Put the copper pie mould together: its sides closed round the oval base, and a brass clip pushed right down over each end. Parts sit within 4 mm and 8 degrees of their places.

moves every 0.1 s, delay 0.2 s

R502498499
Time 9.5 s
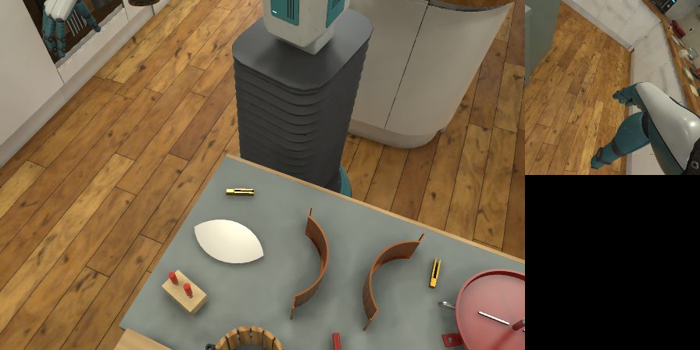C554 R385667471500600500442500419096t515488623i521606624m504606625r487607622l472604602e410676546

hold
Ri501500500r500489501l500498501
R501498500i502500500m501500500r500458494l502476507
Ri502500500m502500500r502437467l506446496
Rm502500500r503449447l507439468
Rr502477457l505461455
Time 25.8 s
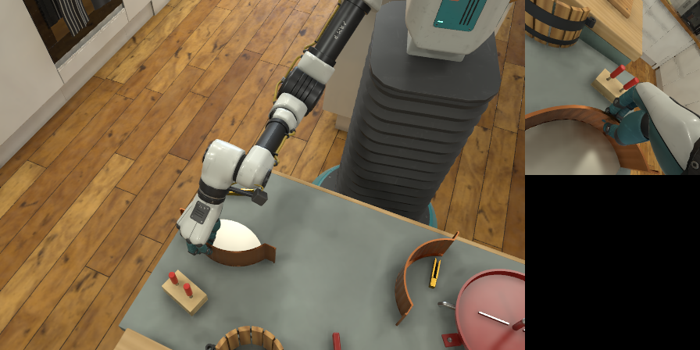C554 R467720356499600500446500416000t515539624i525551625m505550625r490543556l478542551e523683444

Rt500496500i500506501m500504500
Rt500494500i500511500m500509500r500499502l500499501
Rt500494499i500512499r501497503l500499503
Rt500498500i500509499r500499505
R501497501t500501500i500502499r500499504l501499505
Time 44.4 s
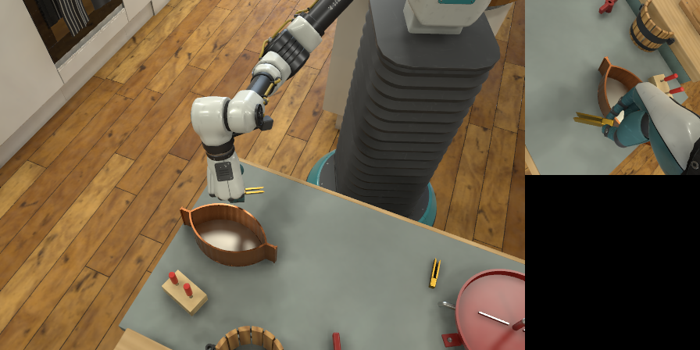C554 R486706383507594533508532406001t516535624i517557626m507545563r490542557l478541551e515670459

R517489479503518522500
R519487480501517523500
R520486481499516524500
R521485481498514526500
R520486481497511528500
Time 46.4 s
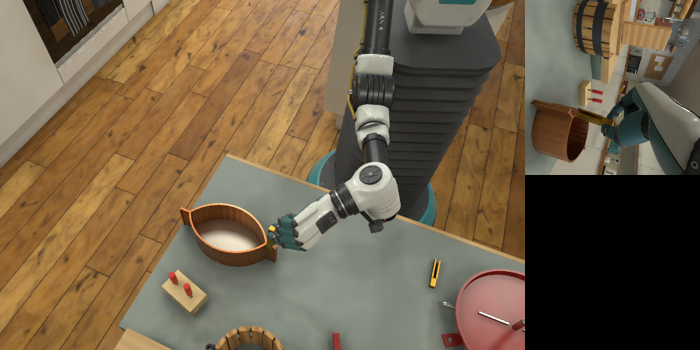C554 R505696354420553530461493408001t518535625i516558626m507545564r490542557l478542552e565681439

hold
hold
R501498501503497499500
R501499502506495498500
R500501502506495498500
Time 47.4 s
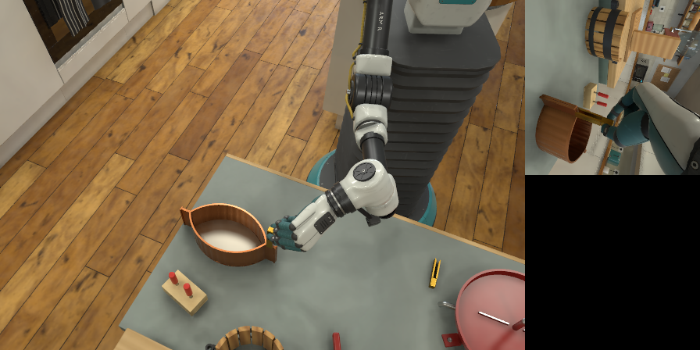C554 R505699354420553529467502406001t518535625i516558626m507545565r490543557l479542552e564682440

hold
R501498501
hold
R501502501
R501509501
R502516501500500499500
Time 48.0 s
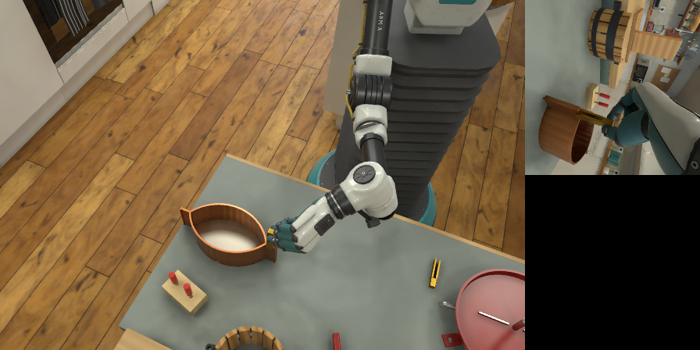C554 R505701354420553529467502406001t517535625i516558626m507545565r490543558l479541552e564682440

R502519501
R502518501
R502514501
R502508501499500499500
R501503501
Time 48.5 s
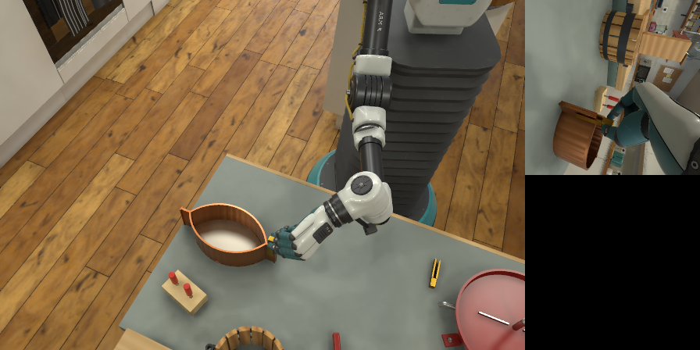C554 R505710354420553529467503406001t517535625i516558626m507545565r490543558l479541552e564683441

hold
hold
Rt500505499i501493498
Rt500502499i500498499
Rt500499500i500501500
Rt500497500i500503500
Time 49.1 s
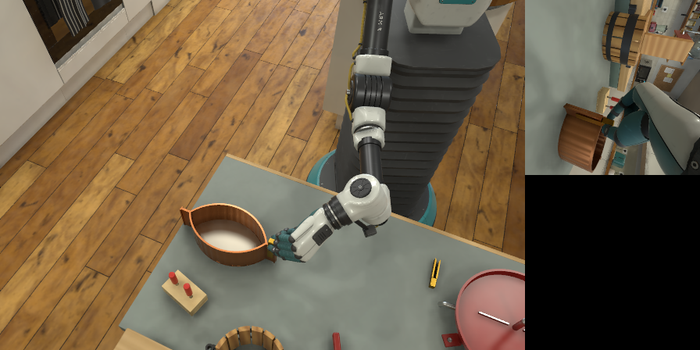C554 R505711354421554529467502406002t516535625i516558626m507545565r490543558l479541552e564683441

Rt500495500i499505500
Rt499495500i499505500m500499503r500498503l500498502
Rt499498500i499503500m500499504r500498504l500498504
Rm500500503r500499502l500500503
R502495500t499496500i500504500m500500502r500500502l500500503
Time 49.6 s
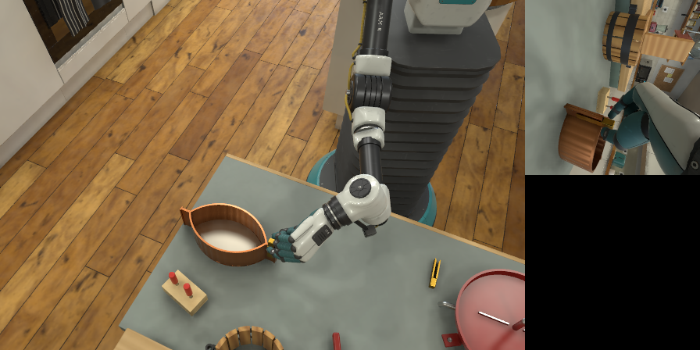C554 R505711354421554529467502406009t516530625i515564626m507544567r490541560l479540554e564683441

R508484498m499500502r500500502l500500503
R517473496499499500500l500500502
R529473497497496497500m500500502r500500502l500500502
R540481499496492492500m500500502r500500502
R553489501497487484500m500500502
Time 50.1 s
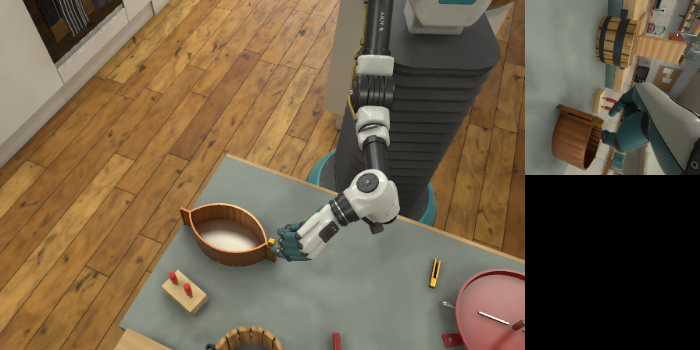C554 R509705353421555527468501405015t515526625i515568626m506544570r490541563l478540558e566682440

R563495500499483478500m500500502r500500502l501499501
R568500499502480475500m500500502
R570503499504477474500
R569506499505473474500
R567508499506470476500
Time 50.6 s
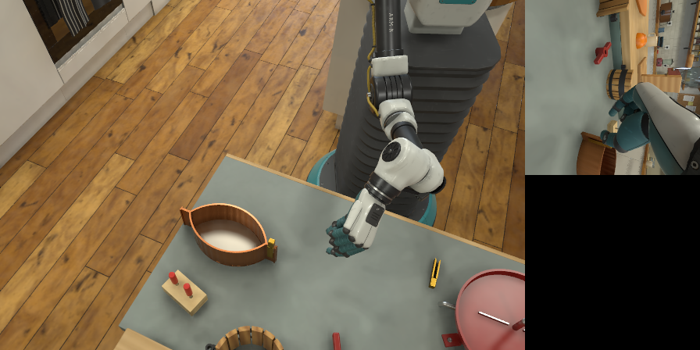C554 R542703351442581505501506400016t515526625i515568626m506544574r490541566l479539560e581687445

R564509500506468479500
R561510500506467481500
R559511501506466482500
R558513501506465483500
R554515502505466484500
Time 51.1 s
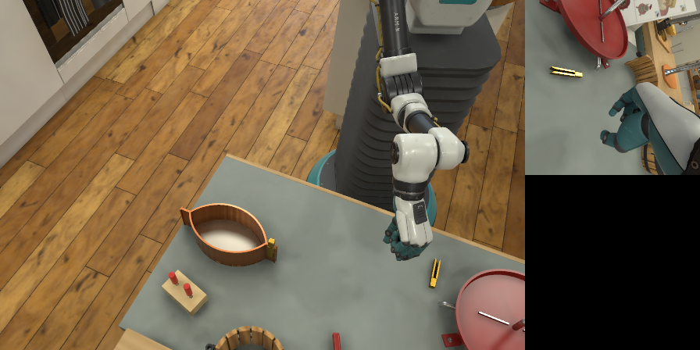C554 R576709350476597491556506417016t515526625i515568626m506544574r490541566l479539560e585686445

R550518502505467484500
R539519501506473487500
R527519500507481490500
R513512500505490494500
R504505501
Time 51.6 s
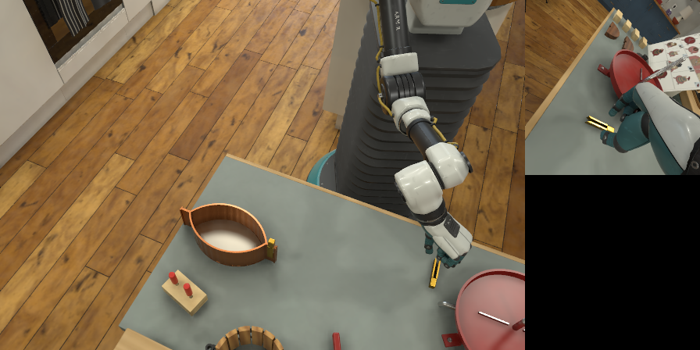C554 R599718350503600495589495454016t515526625i515568626m506544574r490541566l479539560e583680438

hold
hold
hold
R501510501
R501520501t500507500i500493500
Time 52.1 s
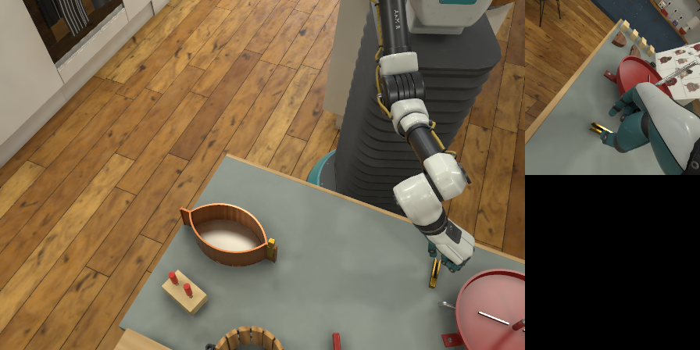C554 R600720350505600497590494457016t515525625i515568626m506544574r490541566l479539560e582679437

R501525501
R500520501i500492499
R501511501t500506499i501492499
R501503501t500505500i501493500
Rt500505500
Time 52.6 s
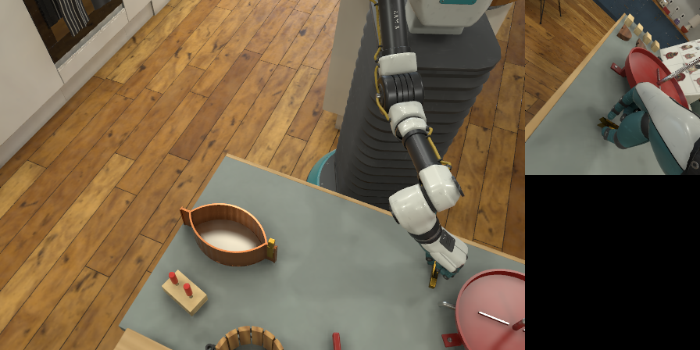C554 R600729350505600498590494457005t515532625i515560626m506544574r490541566l479539560e581679437

Rt501505498i501496498r500500499l500500499
Rt501510496i502491496m500500497r500500497l500500498
Rt501514495i502486494l501500497
Ri502487495m500500497r500500497
Rt501514496i502486495m500500497r500500497l501500497
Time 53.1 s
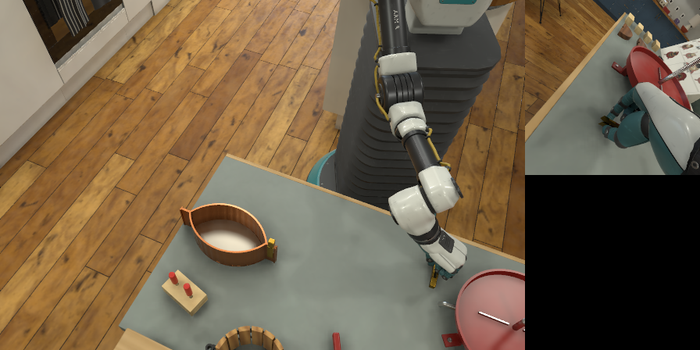C554 R600730350505600497590494457001t515535624i516557625m506544572r490541564l479539558e581679437

Rm500500497
R501496501m500500497r499500497l500500498
R500486502500499500500m500500497r499500497l500500498
R497476503500500500500
R486474507500505500500t502514495m500500497r500501497l500501498
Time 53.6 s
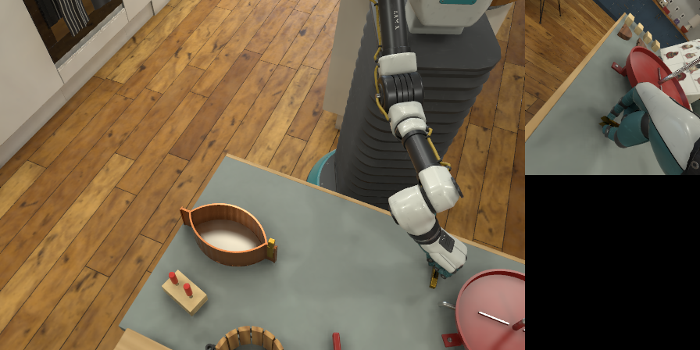C554 R600728350505600498590494457001t515535624i516557625m506544568r490540560l479539555e581679438

R474480511501511500500
R460486516502519500500m500500497l500501498
R450490519503526500500
R444495522504532501500m500501498r500501499l500501499
R444498522503534501500
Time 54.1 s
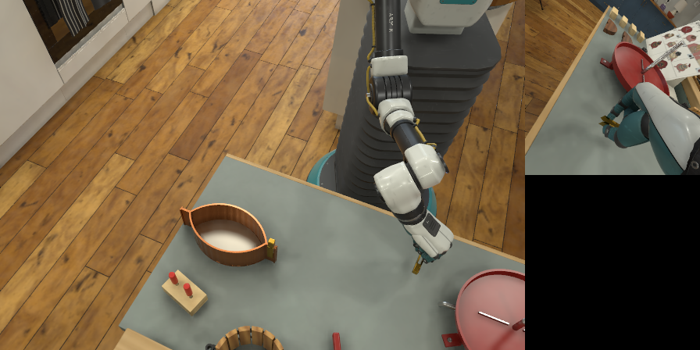C554 R584719356505600498577495436001t515535624i516557625m507544564r490541557l478540552e575688446

R446501522502534501500
R447504521500534501500r500502499l500501499
R450508521498534502500
R455511520497532502500
R467515516497526502500
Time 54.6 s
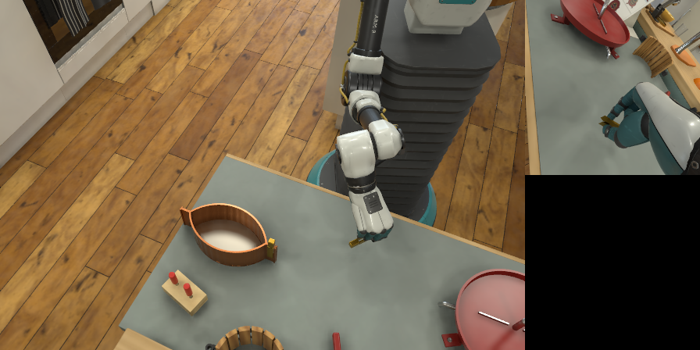C554 R559721366504600498533497406001t515535624i516557625m507545563r490543556l478542551e564697460

R478517511498519502500
R489515505499510501500
R497511502
hold
R501501501500500501500
